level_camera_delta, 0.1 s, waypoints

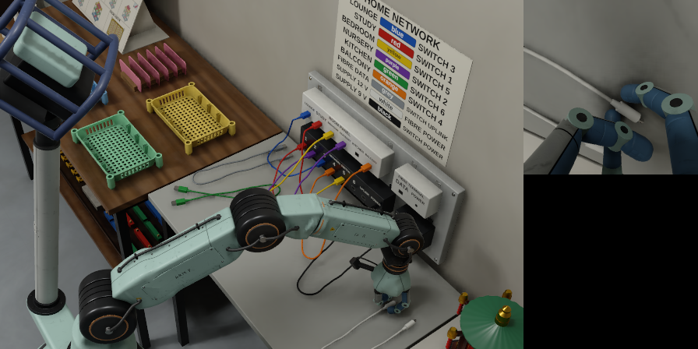R 304 1449 1025, -6 100 -5, 79 8 61, 29, tips 0 29 102, 17 10 146, -15 11 146. Base. Camera 1465, 0 70 72, 100 -1 0

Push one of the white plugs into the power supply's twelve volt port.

R500502500499500501504i502501502m494499501 B500500500
